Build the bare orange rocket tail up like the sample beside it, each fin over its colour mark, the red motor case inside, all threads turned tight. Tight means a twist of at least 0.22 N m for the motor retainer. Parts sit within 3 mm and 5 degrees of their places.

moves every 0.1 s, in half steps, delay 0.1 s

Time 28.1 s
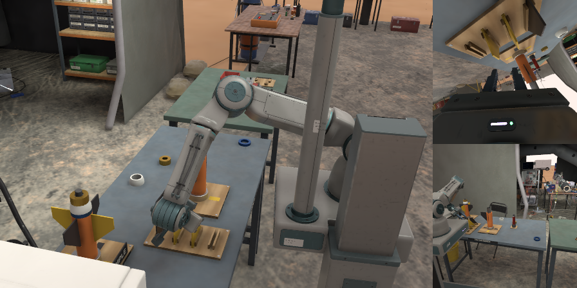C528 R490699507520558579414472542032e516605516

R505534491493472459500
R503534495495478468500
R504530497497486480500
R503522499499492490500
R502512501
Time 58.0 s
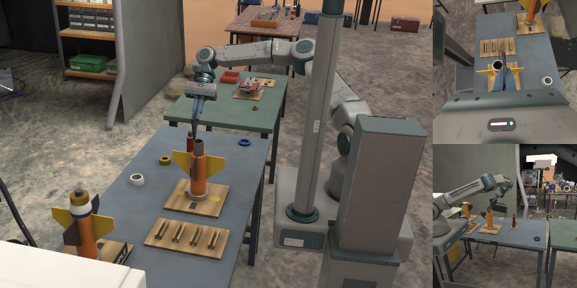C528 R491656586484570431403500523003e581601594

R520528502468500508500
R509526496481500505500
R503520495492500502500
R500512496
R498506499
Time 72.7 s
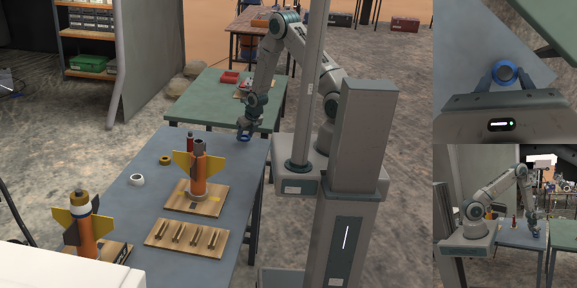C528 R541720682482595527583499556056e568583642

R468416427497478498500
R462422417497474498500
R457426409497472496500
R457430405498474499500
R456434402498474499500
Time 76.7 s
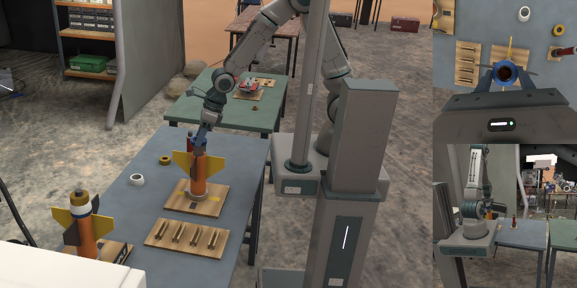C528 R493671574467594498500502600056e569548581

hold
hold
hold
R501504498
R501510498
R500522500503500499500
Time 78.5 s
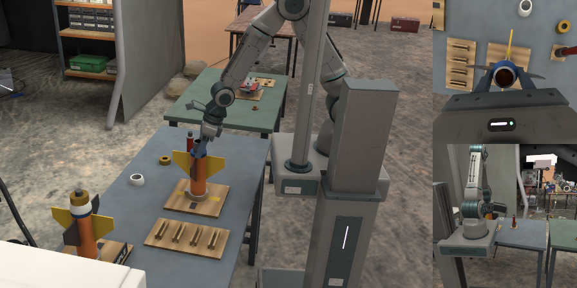C528 R493682574467594500500500600056e561553577

hold
hold
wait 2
R502492501
R502480501
R500460500
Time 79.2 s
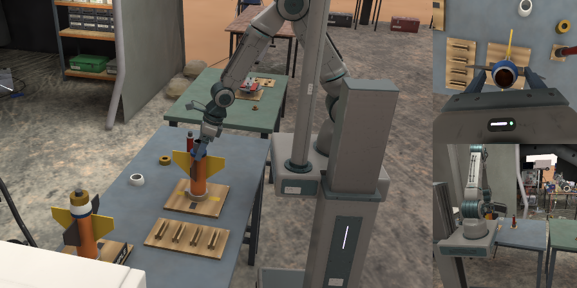C528 R493682574467594500500500600085e561552577

R497446501
R485438506
R472440514500498500500
R448462524501496503500
R430490532500494504500
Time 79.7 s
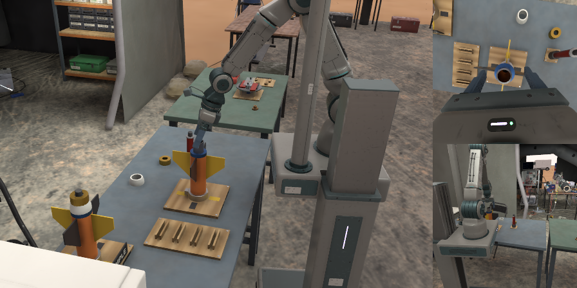C528 R490669575467594500499500600085e569548579

R415524537500494504500
R409546541499494506500
R409562541499494506500
R409570541501496507500
R411576540502496505500
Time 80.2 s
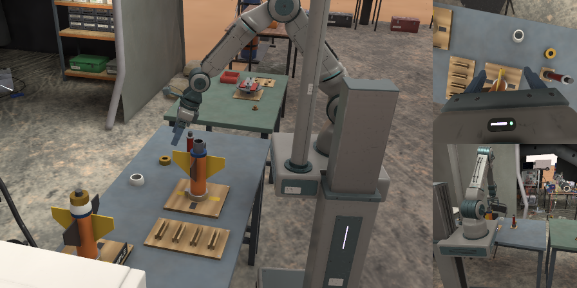C528 R469675584463593497494501600085e554559588

R415580537502496505500
R418582537500496504500
R423586535500496504500
R427592532500496504500
R433594529501496507500
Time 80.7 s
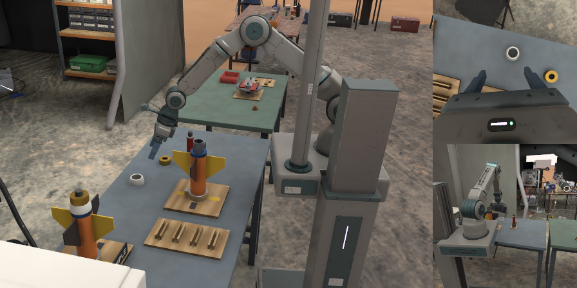C528 R448695594460592496490500600085e536581597

R446588523501496507500
R459576516500496504500
R475556509
R487536507
R496516503
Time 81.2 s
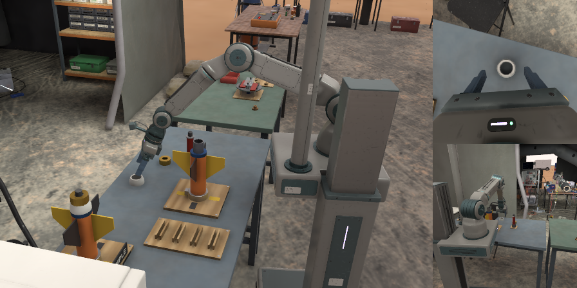C528 R435716599458590494487500599085e526604602

R500504500
hold
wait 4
R501498498
hold
hold
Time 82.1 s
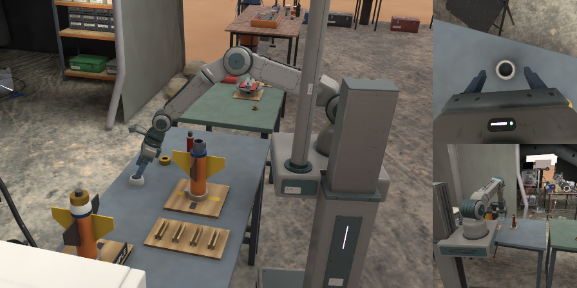C528 R435718599457590494487500599085e526606602

R500500500
hold
R498504499
R496510500502500501500
R493522501
R493530501
R493538501
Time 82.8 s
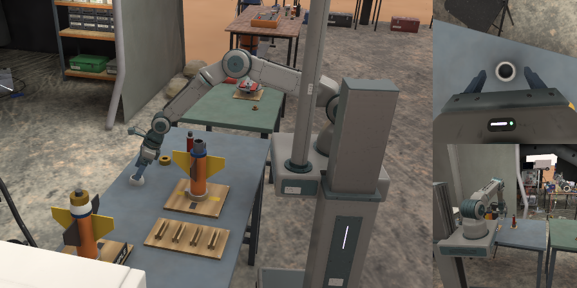C528 R433721599457590495487499599085e525608601

R493536501
R496534500
R498524499
R500514500
R500508500
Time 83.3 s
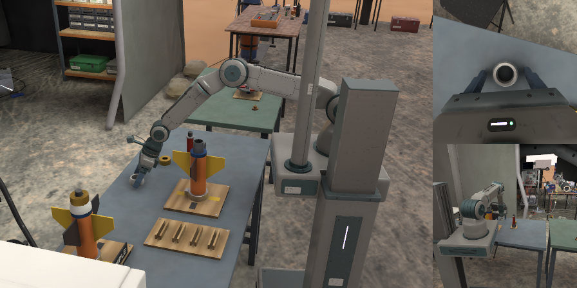C528 R432729599457590495487499599085e523616601

hold
hold
hold
R502498501500500500460
R502500501500500500460
R500500500500500500460
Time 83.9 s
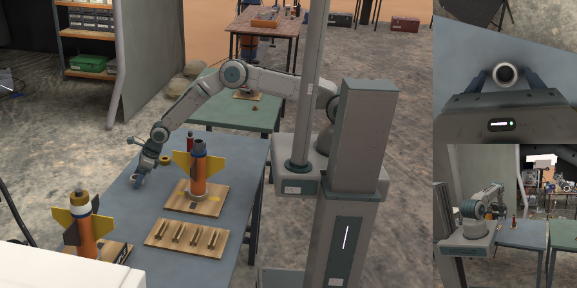C528 R432729599457590495487499599080e523617601

R500500500500500500460
R500500500500500500490
R500500500500500500490
R500500500500500500490
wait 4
R502492501
R503480499
R506458497
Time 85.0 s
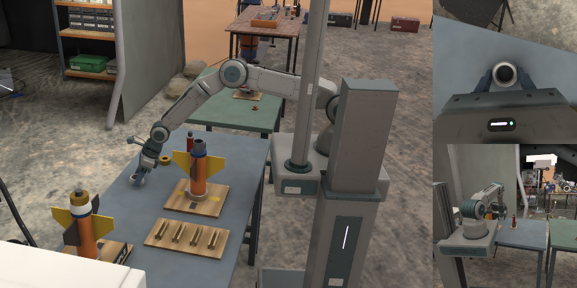C528 R432729599457590495487499599057e523617601

R513438493
R523412492
R533398486500502500500
R543392480500504500500
R552394476
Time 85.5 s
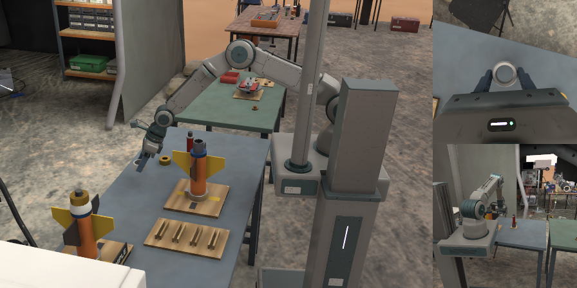C528 R437709597456590496488499599057e527599600

R560396474501504498500
R565400474
R569404470498504499500
R574408466498504499500
R580412464498504499500
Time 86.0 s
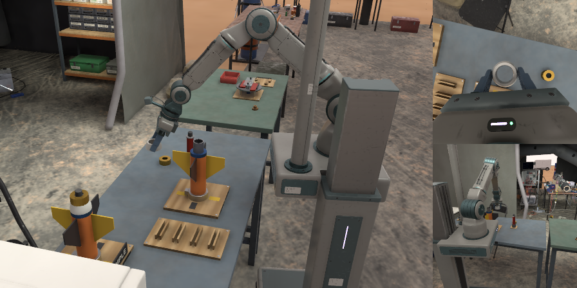C528 R453684590456590497492499600057e541573594

R583416462501504498500
R588424462501504498500
R591434459500506500500
R594450459498506499500
R591466459498506499500
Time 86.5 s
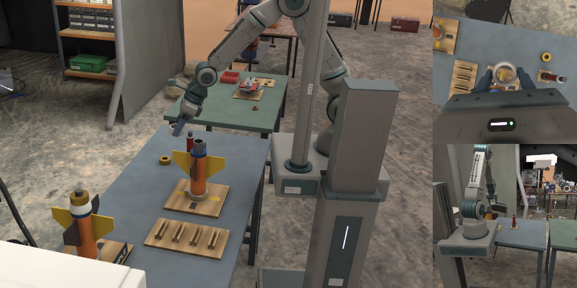C528 R475664581456590499496499600057e563552585

R581490465
R565510470501504498500
R543524480
R523528488500502500500
R511524497
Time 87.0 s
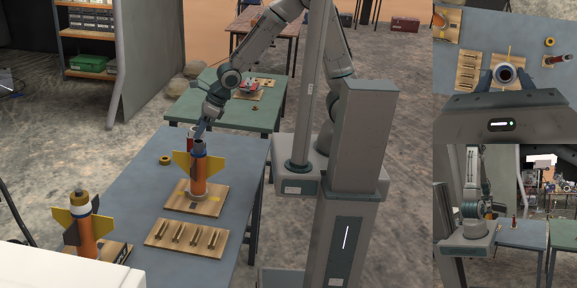C528 R492664574457590501500499600057e576545576

R503514499
hold
hold
hold
R500506500510500499500
R501510498519500499500
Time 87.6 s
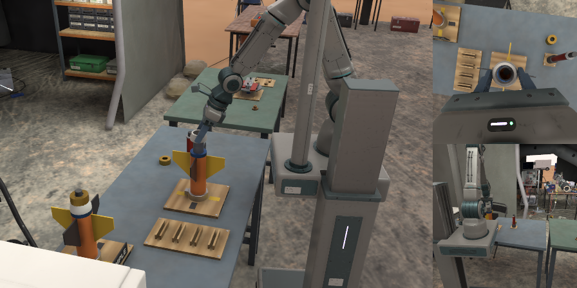C528 R493667574457590501500499600057e574545575

R500508496518500501500
R501506498
R500506504
R499504506
R500502504
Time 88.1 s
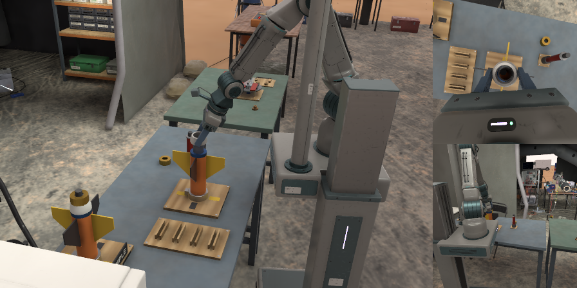C528 R493669574457590510500489599057e572547564

R502502505497500501500
R502506505493500501500
R501510503488500500500
R499508502491500500500
hold
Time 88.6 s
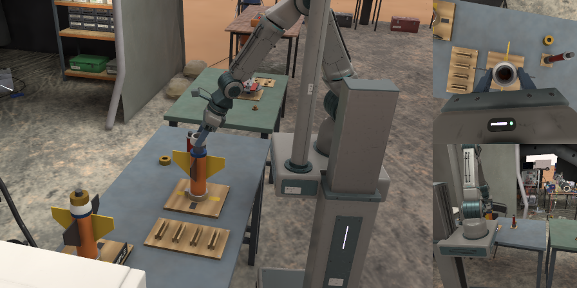C528 R493670574456590505500495600057e571547570

hold
R500504500
R500510500498500499500
R500516500
R500522500497500501500
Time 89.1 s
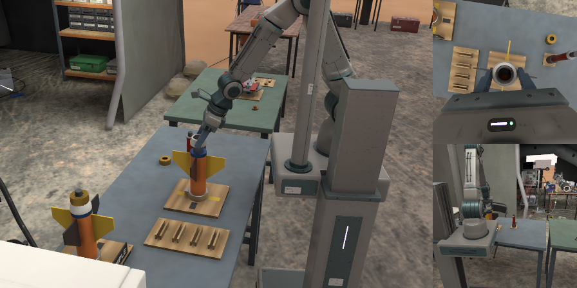C528 R493672574457590503500496600057e570547572

R500526500497500501500
R500526500
R500520500
R500514500
R502510501
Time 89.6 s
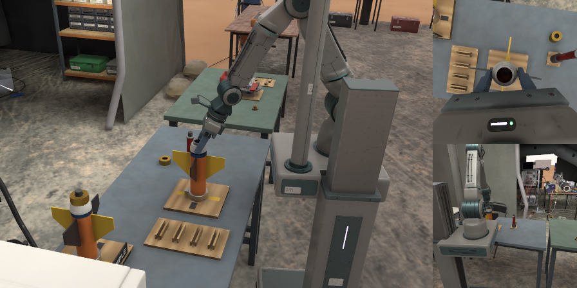C528 R493678574457590501500498600057e565550572

hold
hold
R500504500500500500529
hold
R500502500
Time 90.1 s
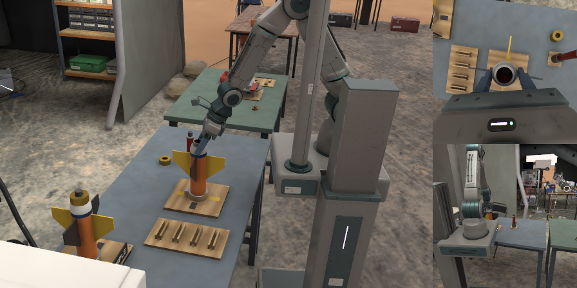C528 R493679574456590501500499600065e564550572

hold
hold
hold
hold
R500492500
R502482501
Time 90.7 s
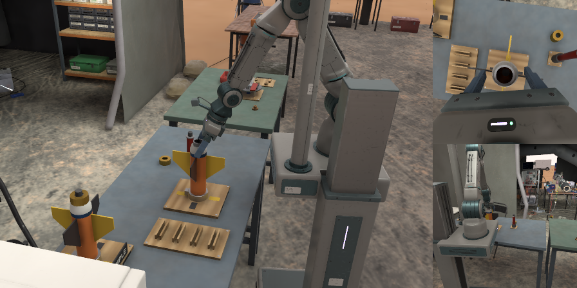C528 R493679574456590501500499600086e564551572

R501466503
R502452505500502500497
R498438515498504499500
R497434530499508497491
R493442558497512496500
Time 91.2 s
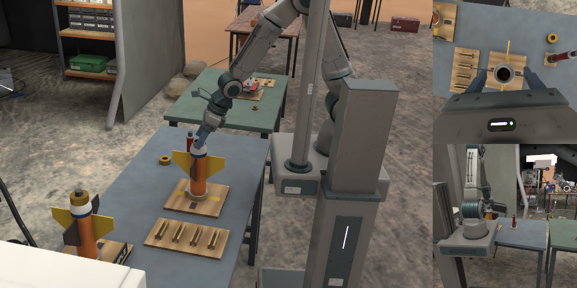C528 R492668576457590502502499600075e574545577

R490460575497516496490
R488482596498520495500
R486500607498522495492
R486518611498522495500
R486528611500520496495
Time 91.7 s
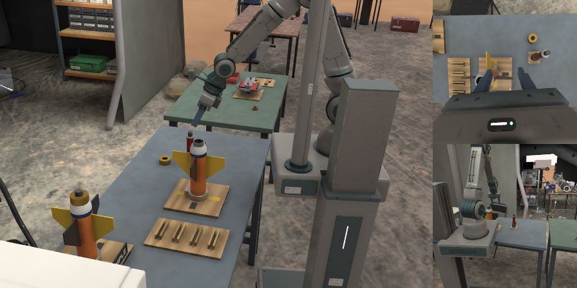C528 R490661595461592506516500599057e575545585

R488538608499520497500
R488546603499520497500
R488556599499520497500
R489562590501518498500
R492564571501516498500
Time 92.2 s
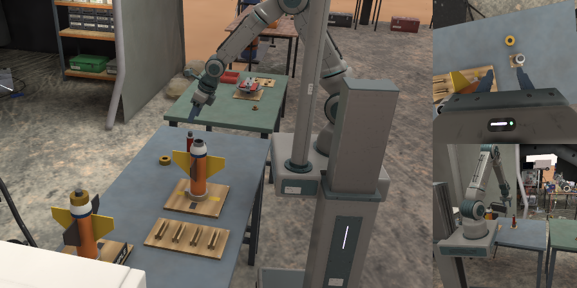C528 R486671622466593512533500594052e565553598

R495558554501514498497
R497544535501508498497
R497530517500504500500
R501514507
hold
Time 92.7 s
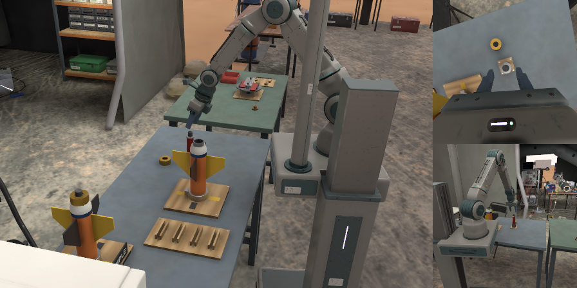C528 R484685635468594515542500591049e556562604

hold
hold
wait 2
R497508501
R495516502
R494528503
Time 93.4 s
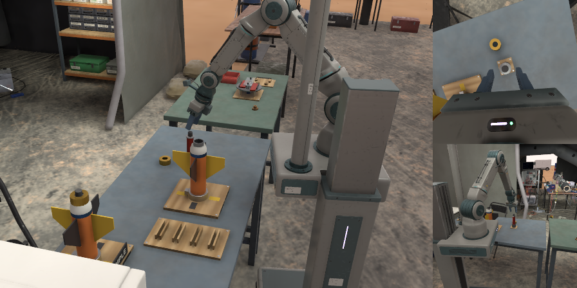C528 R484686635468594515542500591049e555563605

R494536503
R495538502
R495534502
R497524501
R500514500
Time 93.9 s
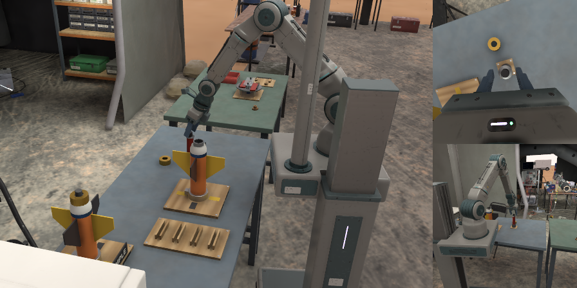C528 R483695636468594515542500591049e550568606

hold
hold
R502498501501500498460
R502500501501500498460
R500500500500500500469
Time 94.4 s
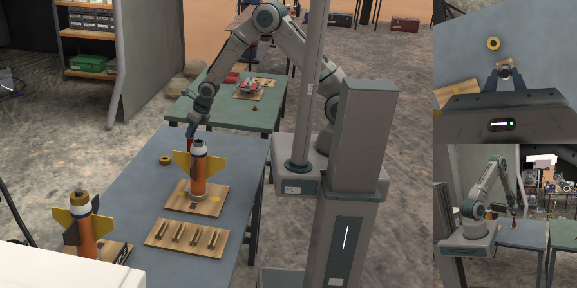C528 R483696636469594515542499591019e549569606

hold
hold
hold
R500494500
R500484500
R500468500
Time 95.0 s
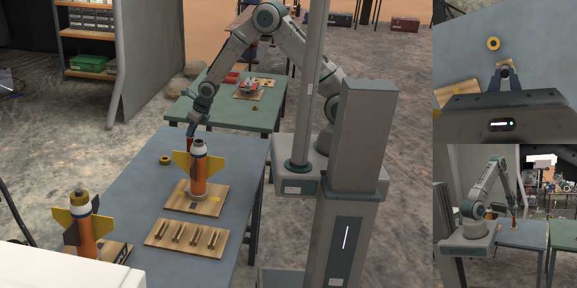C528 R483695636469594515542499591018e549569606

R502452497
R501430489500498500500
R505412480500496500500
R506402464500492500500
R508398452500488500500
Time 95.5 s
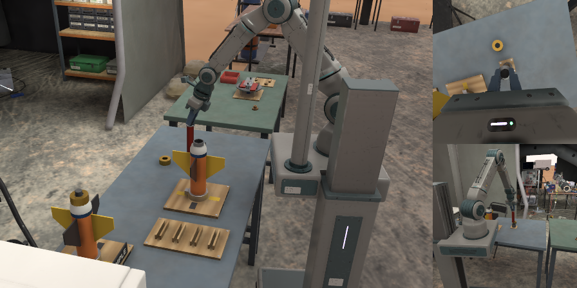C528 R483679633468594515541499591018e557561603

R510400437500486500500
R513404427500484500500
R513410420498484499500
R513414416498484499500
R513418411500484500500
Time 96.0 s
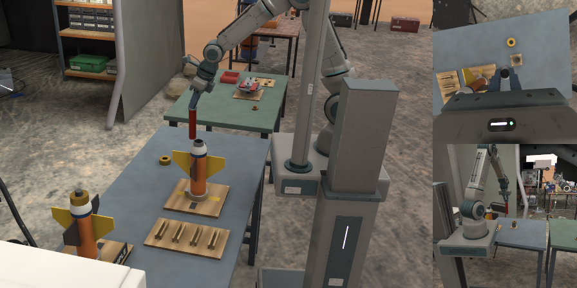C528 R486655616467594510529500596018e573548593

R516422406500482500500
R517426404500482500500
R515432403500482500500
R513442402500482500500
R515454403500480500500
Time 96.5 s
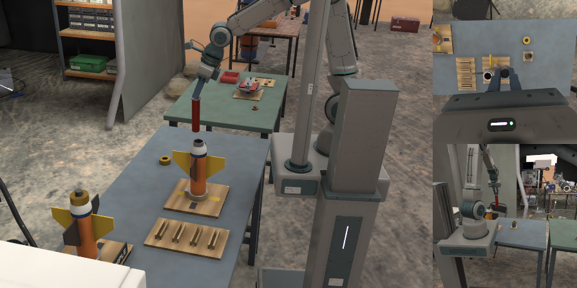C528 R490636592466594506514499599018e587541582

R515474416500482500500
R512492433500484500500
R506510456500490500500
R503518474499494502500
R501518489
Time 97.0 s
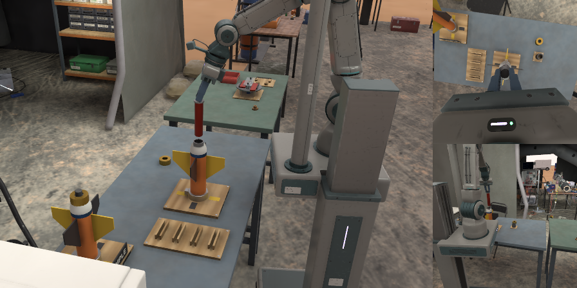C528 R493633574465594501500499600018e593539577

R501512498
hold
hold
hold
R501504503499500497500
R500510504
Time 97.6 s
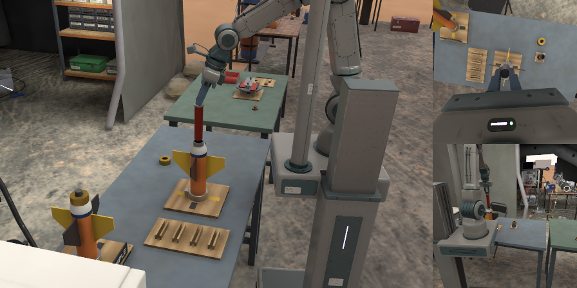C528 R493635574465594501500499600018e592539577

R500514504
R501512503
R502512501
R500512500
hold
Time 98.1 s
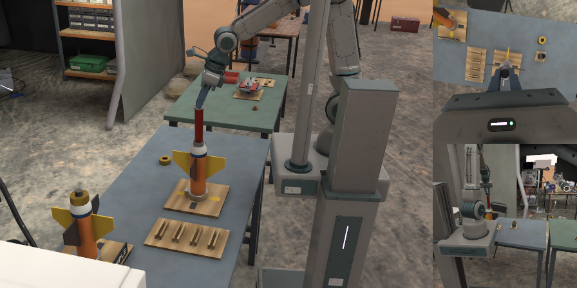C528 R493638575466594500500500600018e590540578

hold
hold
R501508498
R501522498
R502544501
